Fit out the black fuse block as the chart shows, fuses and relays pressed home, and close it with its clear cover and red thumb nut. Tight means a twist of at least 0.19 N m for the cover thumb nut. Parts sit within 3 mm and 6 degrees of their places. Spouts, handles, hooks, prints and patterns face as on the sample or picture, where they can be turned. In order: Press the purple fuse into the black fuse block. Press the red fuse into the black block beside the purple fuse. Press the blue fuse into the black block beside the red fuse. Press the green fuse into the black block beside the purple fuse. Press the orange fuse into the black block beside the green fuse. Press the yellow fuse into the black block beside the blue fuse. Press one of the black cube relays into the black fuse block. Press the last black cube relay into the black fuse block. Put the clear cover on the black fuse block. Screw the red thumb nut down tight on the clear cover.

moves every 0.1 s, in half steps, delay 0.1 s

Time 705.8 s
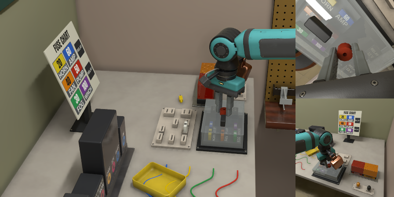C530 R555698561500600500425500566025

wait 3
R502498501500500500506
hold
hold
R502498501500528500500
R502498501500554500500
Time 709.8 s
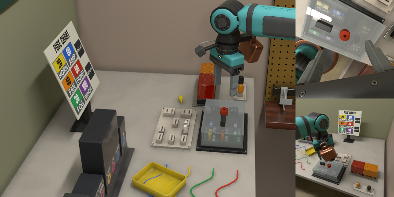C530 R556677561500600500453500588070

hold
hold
hold
hold
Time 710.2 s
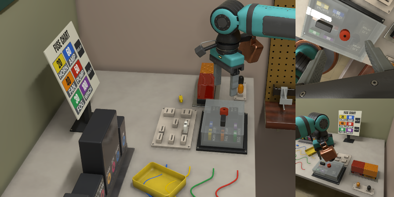C530 R556677561500600500453500588070

done
